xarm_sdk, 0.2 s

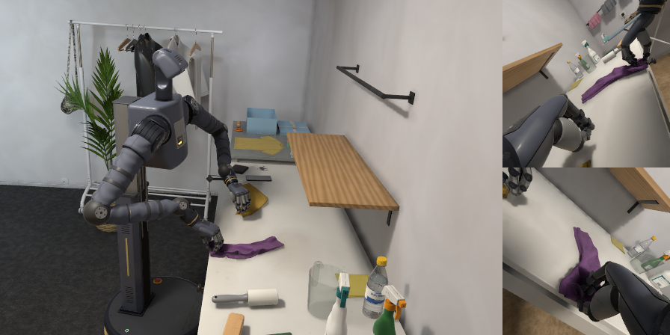R 326 -230 126, 14 2 -99, 97 17 14, 14, tips 15 33 124, 21 61 126, 4 63 125, -13 60 122, -28 62 109. L 381 57 158, 27 -29 -92, -62 68 -39, 0, tips 11 -42 121, 22 -48 125, 3 -51 126, -13 -51 122, -27 -53 109. Base. Camera 683 -1699 1042, -14 93 -35, 98 17 6
right.set_servo_cartesian([325.6, -229.7, 125.8, 171.9, 0.3, 100.0])
right.set_gripper_position(127)
right.move_thumb(14.8, 32.7, 124.2)
right.move_index(21.4, 61.1, 125.8)
right.move_middle(3.7, 62.9, 125.0)
right.move_ring(-12.9, 60.0, 121.8)
right.move_little(-27.5, 62.4, 108.9)
left.set_servo_cartesian([381.4, 57.1, 157.8, -156.8, 0.0, -137.6])
left.set_gripper_position(0)
left.move_thumb(11.1, -42.3, 121.3)
left.move_index(21.5, -47.5, 124.7)
left.move_middle(3.4, -50.8, 125.7)
left.move_ring(-12.7, -50.9, 121.9)
left.move_little(-27.4, -53.1, 109.5)
base.move(0.0, 0.0, 0.0)

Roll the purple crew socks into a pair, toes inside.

right.set_servo_cartesian([324.1, -230.0, 122.1, 173.3, 0.3, 100.0])
right.set_gripper_position(0)
right.move_thumb(17.9, 57.8, 113.7)
right.move_index(20.3, 46.1, 120.3)
right.move_middle(4.7, 56.5, 122.5)
right.move_ring(-12.9, 56.7, 121.8)
right.move_little(-27.7, 58.9, 108.9)
left.set_servo_cartesian([381.3, 57.1, 157.6, -156.8, 0.0, -137.6])
left.move_thumb(11.7, -43.7, 121.7)
left.move_index(22.4, -48.4, 125.3)
left.move_middle(3.6, -49.0, 124.7)
left.move_ring(-12.7, -51.0, 121.9)
left.move_little(-27.5, -53.1, 109.5)
base.move(-0.1, 0.0, 0.0)
